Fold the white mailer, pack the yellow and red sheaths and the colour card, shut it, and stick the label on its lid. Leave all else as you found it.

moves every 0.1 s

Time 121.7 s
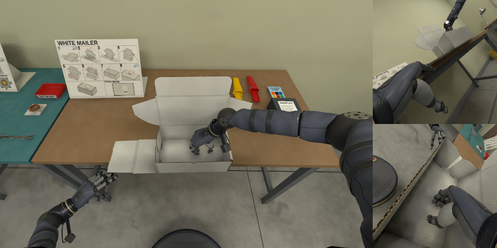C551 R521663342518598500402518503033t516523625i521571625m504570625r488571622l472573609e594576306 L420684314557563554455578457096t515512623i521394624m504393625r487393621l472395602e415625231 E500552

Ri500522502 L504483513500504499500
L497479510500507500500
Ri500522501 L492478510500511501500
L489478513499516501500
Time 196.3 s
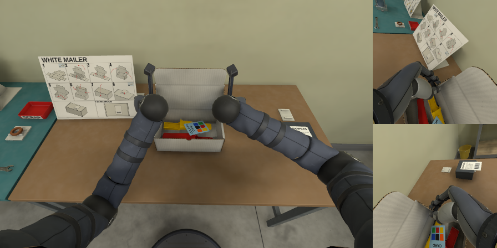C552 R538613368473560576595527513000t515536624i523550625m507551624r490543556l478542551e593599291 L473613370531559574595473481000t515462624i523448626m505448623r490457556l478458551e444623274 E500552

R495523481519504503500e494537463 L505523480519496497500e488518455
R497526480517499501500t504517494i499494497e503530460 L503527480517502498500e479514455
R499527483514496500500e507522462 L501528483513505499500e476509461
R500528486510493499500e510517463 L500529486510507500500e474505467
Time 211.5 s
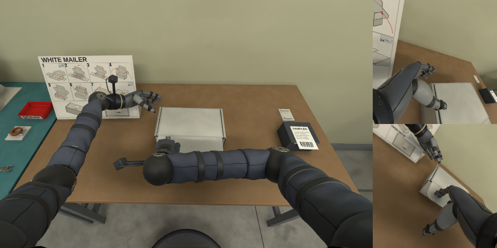C552 R483638320500600507504493600096t515491624i524603625m506603625r490541566l479539560e562603298 L469632384591539484494476403088t515505624i524402625m506402625r488410618l470406599e417607288 E500552

Lr500496501l504503503
Lr500495501l502502503
Rm500499501 Lr500494501l496490497
Lr500495501
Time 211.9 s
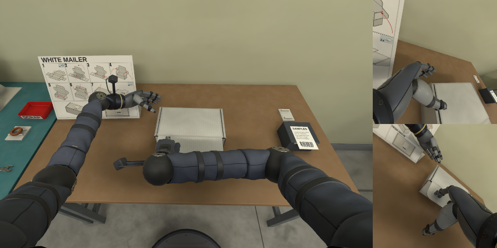C552 R483638320500600507504493600096t515491624i524603625m506603625r490541566l479539560e562603298 L469632384591539484494476403088t515505624i524402625m506402625r488404620l471405601e417607288 E500552

Lr500495501l496490496
Rm500499500 Lr500495500l497490495
Lr500495500l497491495
Lr499495500l498493496
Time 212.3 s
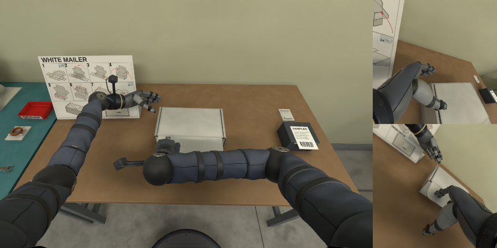C552 R483638320500600507504493600096t515491624i524603625m506603626r490541566l479539560e562603298 L469632384591539484494476403088t515505624i524402625m506402625r488397620l466391595e417607288 E500552

Ll498495497
Lr500496500
Lr500496500l499497499
Lr500496500l499497499
Lr500497500l502503504
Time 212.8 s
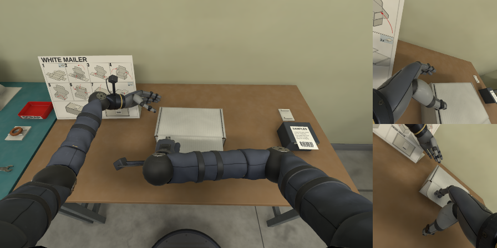C552 R483638320500600507504493600096t515491624i524603625m506603626r490541566l479539560e562603298 L469632384591539484494476403088t515505624i524402625m506402625r487390620l464385591e417607288 E500552

Ll499497498
Ll499496497
Ll498494495
Rm500500499 Ll499496497
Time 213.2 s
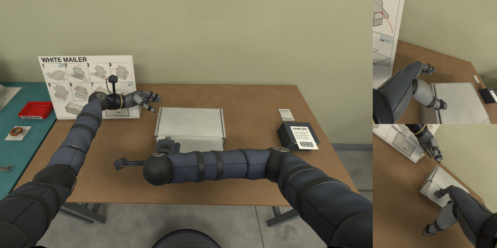C552 R483638320500600507504493600096t515491624i524603625m506603626r490541566l479539560e562603298 L469632384591539484494476403088t515505624i524402625m506402625r487389620l463381589e417607288 E500552

Ll499497497
Ll499497497
Ll499497497
Rm500500501
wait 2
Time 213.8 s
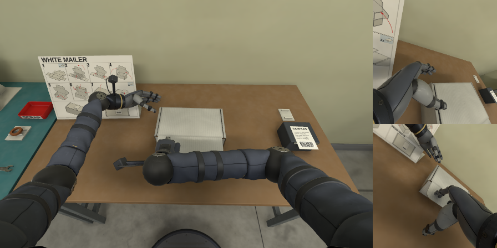C552 R483638320500600507504493600096t515491624i524603625m506603625r490541566l479539560e562603298 L469632384591539484494476403088t515505624i524402625m506402625r487389620l462377585e417607288 E500552

R500501500 L508505497
R499502499501500500500 L516511495500501500500
R498503498501501500500 L519514494
L518514494500501500500
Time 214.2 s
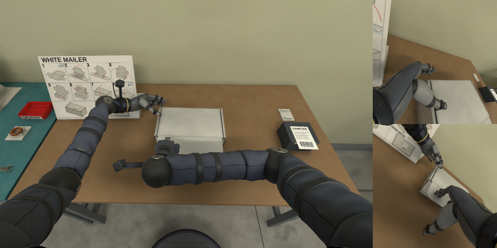C552 R482639320500600508505492600096t515491624i524603625m506604625r490541566l479539560e561603298 L475637382591539483493476403088t515505624i524402625m506402625r487389620l462377585e420609287 E500552

R498502499 L514512493500501500500
R498502498500500500500 L509510493
R498503498 L507509493
R499504498501501500500 L506508493
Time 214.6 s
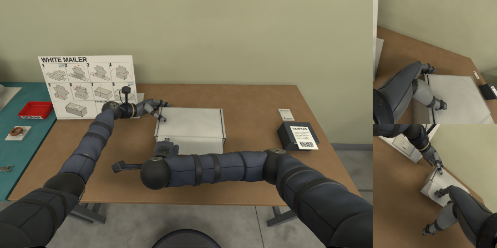C552 R482640320500600509505491600096t515491624i524603625m506604625r490541566l479539560e561604298 L479641379591539483492476403088t515505624i524402625m506402625r487389620l462377585e422612285 E500552

R499511497m501498500 L504504496
R499520495501500500500
R500525496501500500500m501497500
R500527498e502505494
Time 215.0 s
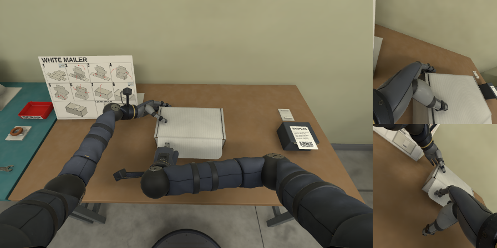C551 R481647319500599512506488599096t515491624i524603625m506605624r490541566l479539560e560607296 L480641379591539483492476403090t516507624i524402625m506402625r487389620l462377585e422613285 E500552

R500528501500500500500m501495501e502504495
R501527503m500496502
R501526504500500500500m500499501
R501523506501500500500m500501500 L500499500499500500500
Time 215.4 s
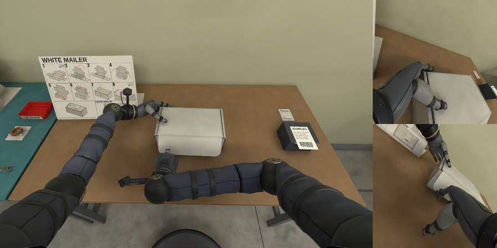C552 R481656319500599514505486599095t515491624i524603625m507601626r490541566l479539560e560609293 L480642379591539483492475403088t516505624i524402625m506402625r487389620l462377585e422613284 E500552

R501511505503500500500i500499500 L500495501493500500500
R501496504505500500500m500504499 L500492502486501501500
R501490504507500500500m499504500 L500491503484500502500
R501488505508500499500i500501500m499506499 L501492503485500501500
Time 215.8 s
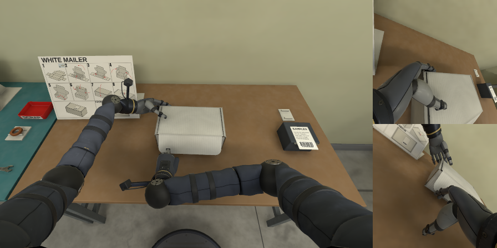C552 R482657320501597523505477597093t515491624i523601626m506598626r490541566l479539560e560609292 L480638379590536476493457410091t515505624i524402625m507396625r487388620l462377585e422609289 E500552

R501487504508500499500m499507499e498495506 L501494502488500500500
R500486505507500500500i500503499m500509499 L501495501491500500500r499502500
R500486506506500500500i501503499m500511499 L501496501491500500500r498504501
R501485507505500500500m500512499 L501496501491500500500r498506501
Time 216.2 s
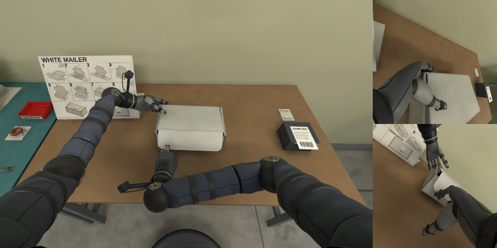C552 R482652322502595531505469595093t515491624i523600626m506597626r490541566l479539560e560608294 L480636381590533472493446416091t515505624i524402625m507396625r488387619l462377585e423605294 E500552

R501484508503500500500m501513498 L502497501490501500500r497508502
R501485509502500500500i500502499m501513498 L502497500490500500500r497510503
R501486510m502512498 L502498500493500500500r497510504
R501486510 L502499500495500500500r498507504
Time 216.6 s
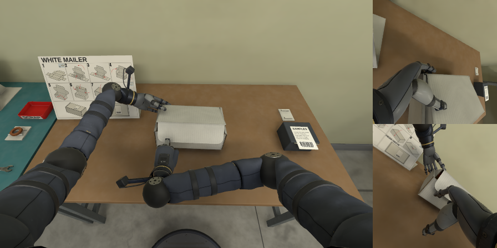C552 R482645325502594534505466594096t515491624i524599626m506605625r490541566l479539560e560606296 L480635382590530468494436423089t515505624i524402625m506399625r485390620l462377585e424601298 E500552

R500487510499500500500e501491508 Lr499506504
R500489510497500500500 Lr502504503
R501489511496500500500 L501500498r503504501
R501490512495500500500m501504499 Lr505503500
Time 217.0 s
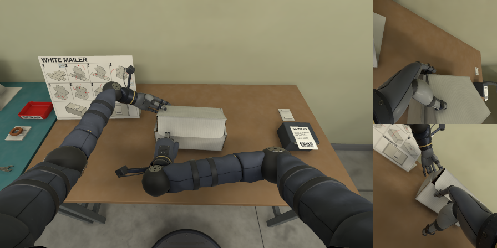C552 R482641329502596529505471595096t515491624i523598627m506606625r490541566l479539560e560603298 L480635382590529468494435424089t516505624i524402625m507400625r487390622l462377585e424600298 E500552

R501491513493500500500 Lr504497497
R501491513491500501500m501504499 Lm500501500r503495496
R501491511491500501500m501504499 Lm500502500r499495496
R501493510491500501500 Lr496498498
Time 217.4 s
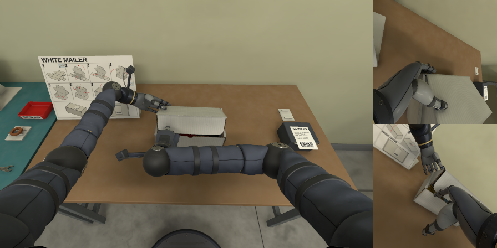C552 R482638332501598518506482598095t515491624i523598627m507604625r490541566l479539560e561601300 L480635382590529468494435424090t517505624i524402625m507398625r490386618l462377585e424600298 E500552

R501496509492500500500m500504499 Lm500505500r496502501
R501497509493500500500 Lr498503503
R500497510493500501500
R501498509494500501500
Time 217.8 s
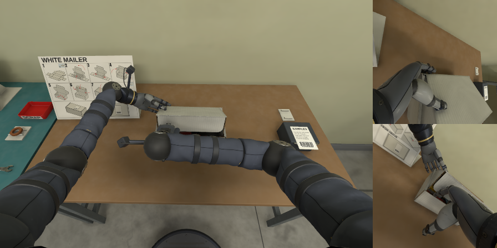C552 R482637335500600506506494600095t515491624i523598627m507604625r490541566l479539560e561600301 L480635382590529468494435424090t516505624i524402625m507398625r487385619l462377585e424600298 E500552

R501499506m500504499e502495504
Lr500507502
Lr500510503
Rm500504499 Lr500512503
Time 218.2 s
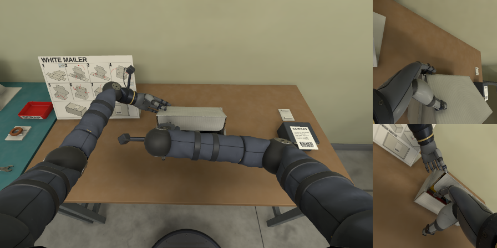C552 R482637336500600504506496600095t515491624i523598627m506604625r490541566l479539560e561598302 L480635382590529468494435424089t515505624i524402625m507399625r487388620l462377585e424600298 E500552

Lr500513504
Rm500503499 Lr499512504
Lr499510504
Lr499507503
Lr500504502
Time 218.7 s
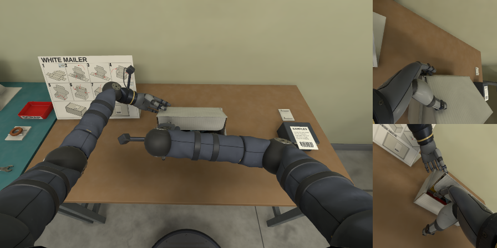C552 R482637336500600504506496600094t515491624i523598627m505603625r490541566l479539560e561598302 L480635382590529468494435424088t515505624i524402625m507402625r486392622l462377585e424600298 E500552

R500500501501499500500m501504499 L502500498502501499500r501501500
R500504499508499499500 L502505496509501499500r502499499
R500506494513500499500m502504499 L501509495514501500500r502498498
R500501486507500500500 L500508495513501500500r501496497
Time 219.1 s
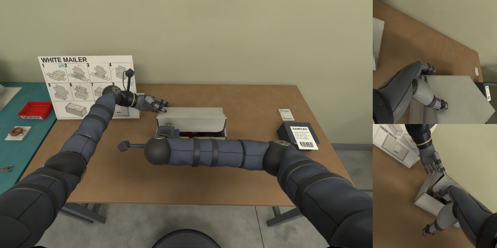C552 R482639335501599514505486599094t515491624i523598627m506603625r490541566l479539560e561600301 L480636381590532470493444417089t519506624i524402625m507402625r488391621l462377585e423604295 E500552

R500495480498500501500 L501505496510500500500r500498499
R501493478493500500500m500504500 L501504498509500500500r499500500
R502492481492498500500m499499501 L500505498509500500500
R506486493493493500500m499497501e511492506 L500506497509500500500
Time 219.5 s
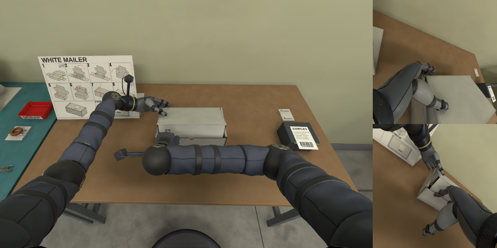C552 R482636326500600508504492600096t515491624i523598627m507606625r490541566l479539560e562602300 L480638380590536475492456411089t519506624i524402625m507402625r488389620l462377585e422607291 E500552

R511482506494489500500 L500506497509500499500
R513484515496489500500m500498500 L500508497509500499500
R513491520497491500500 L500508497510500500500
R511498523 L500507497510500500500
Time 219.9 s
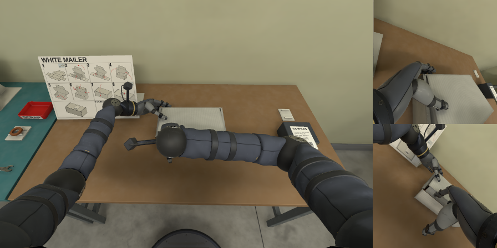C552 R487630330500600501490499600095t515491624i523598627m506604625r490541566l479539560e570596303 L480640379590538479492466406089t519506624i524402625m507402625r487389620l462377585e422611287 E500552

R508505521499499500500 L500506497509500499500
R504512512 L500505498
R502516504
R500517500
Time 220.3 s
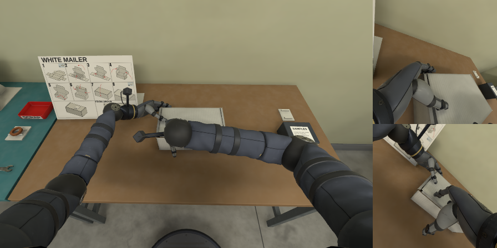C552 R490634337500600500488500599095t515491624i523598627m506603625r490541566l479539560e573596302 L480642379591539482492475403089t519506624i524402625m507402625r487389620l462377585e423613285 E500552

R500516500e501503497
R500509499
R500503500
hold
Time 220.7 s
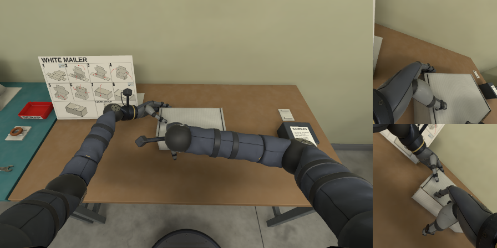C552 R490639337500600500488500599094t515491624i523598627m506603625r490541566l479539560e574597301 L480643379590539482492476403088t515505624i524402625m507402625r487389620l462377585e423613284 E500552

hold
R501482500500500500500t500507501i500501499m500494501 L495488503501500500500
R506465501501500500500t500514501i500494499m500487501 L489477506502502501500
R523466506506501500500m500488500 L484472507507511506500
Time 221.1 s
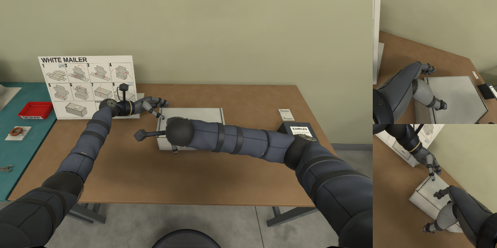C552 R491631337500600501488499599085t515497625i523597627m506598626r490541566l479539560e574595303 L478638380590540482491477403088t515505624i524402625m507402625r487389620l462377585e421611285 E500552

R541477510510503500500t500510499m500489499e539488496 L483473505513521511500
R554485513513504501500t500509500i501494499m500489500e550489488 L485478503516526514500
R558491513514504501500t500511500i500490500m500488500e554491480 L487483500518528515500
R558494513514504501500t500505500i500489500m500494500e553491473 L488485498519530515500
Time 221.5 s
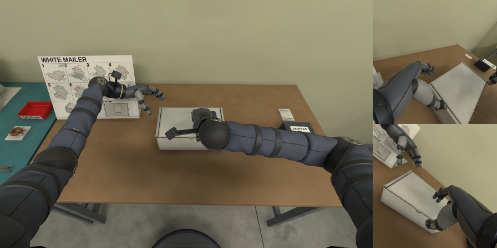C552 R515623343499598522494478597055t515512625i524585626m506581626r490541566l479539560e594590297 L469628380566565463453497412088t515505624i524402625m507402625r487389620l462377585e419599297 E500552

R557494513515504501500t500503500i500490500m500495500e551489469 L487487497519530516500
R556494513515504501500t500502500i500496500m500497500e548488466 L488488496518529516500
R557495511515504500500t500503500i500496500e544486464 L488488496518529516500
R558498503514504500500t500502500e541485459 L489488496519530515500
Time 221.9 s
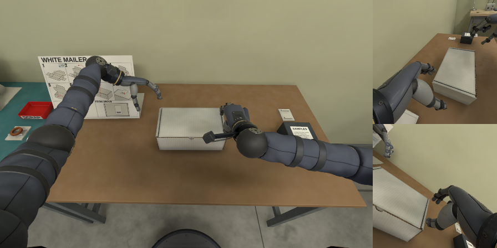C552 R538620349500591541499459591048t515515625i524579626m506577625r490541566l479539560e616584283 L463624379535586462423503436088t515505624i524402625m507402625r487389620l462377585e420587306 E500552

R557501493512505500500t501511499i500493499m500494499r500500498l500501498e538484456 L489489495519530515500
R555504482511505499500t500503499i500497499m500498499r500499500l500500499e532482455 L488488494519529516500
R553506476510506499500t500499500i500501500m500501500 L487489493518529516500
R552507474510506499500t499495500l500500501 L487490493518529515500
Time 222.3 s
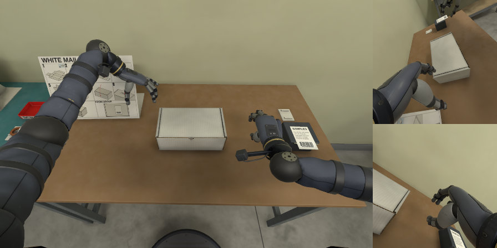C552 R565622342505582557507442581042t515518624i524575625m506576625r490540566l479539559e631577262 L456619377495599485402492482088t515505624i524402625m507402625r487389620l462377585e418582308 E500552

R553507474510506499500 L489491493517527514500
R553507474509506499500t500499500 L493495496510517509500
R553508475509506498500
R553509476510505498500 L500500500
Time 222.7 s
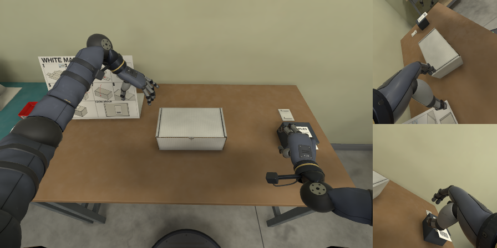C552 R589625330512572568512431571045t515516624i524577626m506577625r490540566l479539560e638565246 L453618376482598500402482501088t515505624i524402625m507402625r487389620l462377585e415581307 E500552

R553510478510503499500
R554516484511499499500 L500500500500500500500
R555522491513495499500
R556526496514491499500
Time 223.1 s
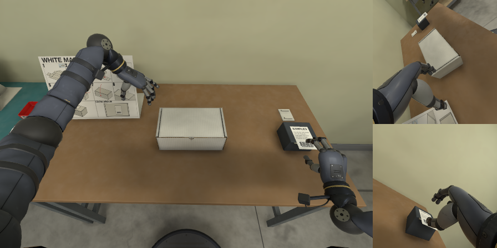C552 R614632324510558581508419558045t515516624i524577626m506577625r490540566l479539560e639559240 L453618376483598500402483501088t515505624i524402625m507402625r487389620l462377585e415581307 E500552

R551526499513490499500
R531517499507494499500
hold
R500499500500500500500
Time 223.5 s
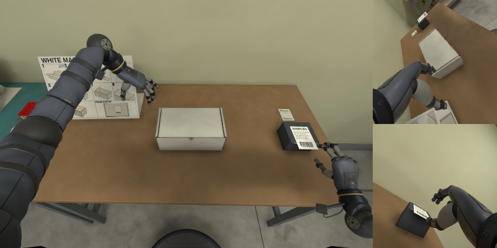C552 R624638324504550586502414550045t515516624i524577626m506577625r490540566l479539560e638564241 L453618376482598500402482501088t515505624i524402625m507402625r487389620l462377585e414581307 E500552

hold
hold
hold
hold
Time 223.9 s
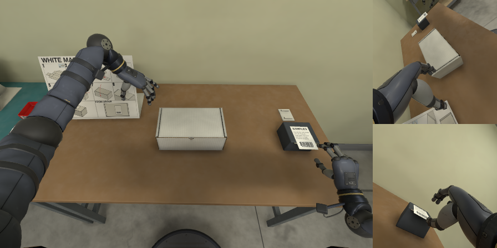C552 R624638324504550586502414550045t515516624i524577626m506577625r490540566l479539560e638564241 L453618376482598500402482501088t515505624i524402625m507402625r487389620l462377585e414581307 E500552

hold
R500499499
hold
hold
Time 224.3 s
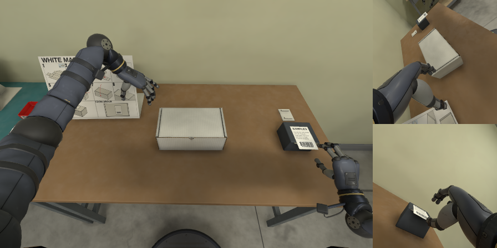C552 R624637324504550586502414550045t515516624i524577626m506577625r490540566l479539560e638564241 L453618376483598500402483501088t515505624i524402625m507402625r487389620l462377585e415581307 E500552

hold
R503520511502500500500t500505500i500495500m500495500e494522512
R505537522504500500500e487541521
R503529526t500505500i500495500m500495500
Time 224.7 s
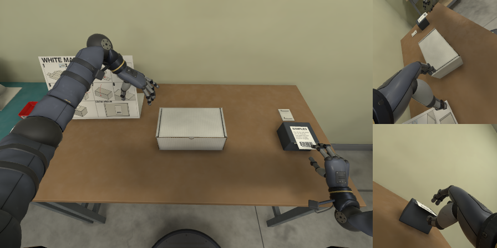C552 R626645329504548588502412548039t515520624i524573626m506574625r490540566l479539560e636573246 L453618376483598500402483501088t515505624i524402625m507402625r487389620l462377585e415581307 E500552

R502513524t500504500i500496500m500496500
R501503521t500502500i500498500m500499500
R500500517t501513497i499493498m500494498r500501498l500500498
R500499510t500502500i500498500m500498500r500501500l501500500
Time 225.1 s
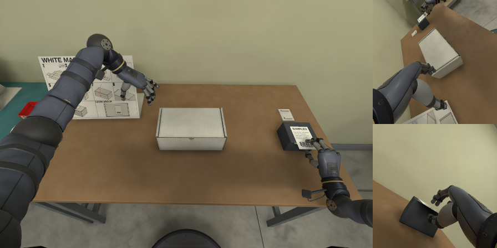C552 R626649339504547588502412547025t515528623i523567625m506568624r490540565l479539559e633579250 L453618376483598500402483501088t515505624i524402625m507402625r487389620l462377585e415581307 E500552

R500500504t501511498i500494499m500494499r500501498l500500499
Rt499495501i501503501m500502501r500500501l500500501
hold
hold
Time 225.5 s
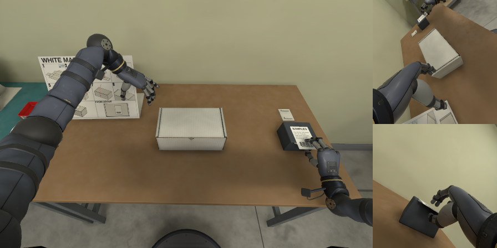C552 R626649339504547588502412547028t515526624i524569625m506569625r490540566l479539559e633579250 L453618376482598500402482501088t515505624i524402625m507402625r487389620l462377585e415581307 E500552

Rt500497501
hold
R500500499
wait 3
Rt500506500i500495500m500495500
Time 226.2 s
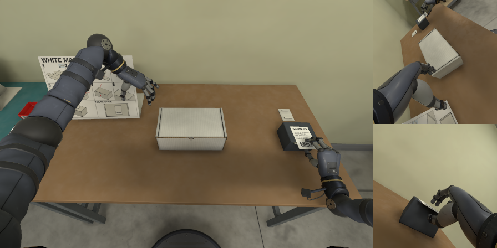C552 R626649339504547588502412547030t515524625i524569625m506569625r490540566l479539559e633579250 L453618376483598500402483501088t515505624i524402625m507402625r487389620l462377585e415581307 E500552

hold
Rt500506500i500495500m500495500
Rt500505500i500494500m500495500
Rt500504500i500495500m500495500
